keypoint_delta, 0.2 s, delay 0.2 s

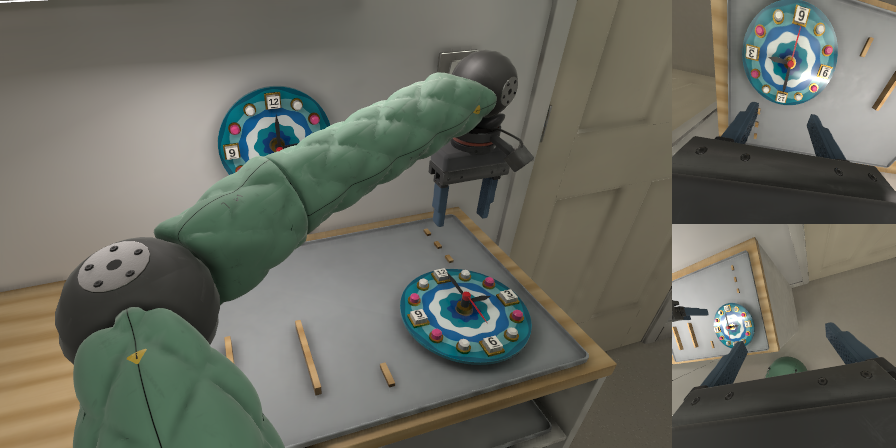R 539 232 587, -26 93 28, 94 17 30, 110. L 197 389 592, 0 100 0, -96 0 -28, 69. Camera 583, -1 57 82, 100 2 0

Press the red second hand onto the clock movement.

R500499499 L499497502460500489539500512
